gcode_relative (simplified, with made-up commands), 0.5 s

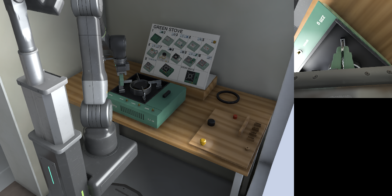R 384 117 123, -1 -1 -100, 72 69 -1, 3. Base. Camera -581 -654 829, 71 45 -55, 53 -85 -1

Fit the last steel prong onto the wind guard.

G91 G1 X1.5 Y-0.8 Z-9.7 A0.0 B0.0 C0.0 S0.0
